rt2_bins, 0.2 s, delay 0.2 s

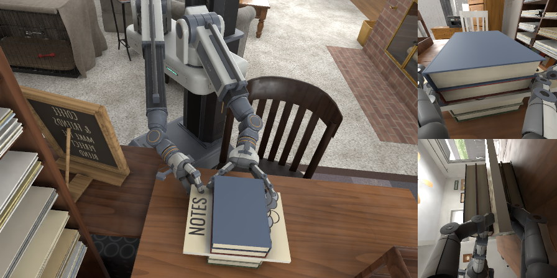R 409 622 792, 5 100 -6, -1 -6 -100, 7, tips 0 5 131, 12 29 148, -12 29 148. L 334 690 804, 80 57 -21, 57 -82 -6, 126, tips 0 82 142, 12 -99 131, -12 -79 143. Camera 740 942 1448, -52 -50 -69, -75 66 8

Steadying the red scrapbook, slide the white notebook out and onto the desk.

0 128 122 128 128 128 128 255 128 128 128 128 128 128 128 128 128 128 128 129 128 128 128 0 128 128 128 128 128 128 128 128 128
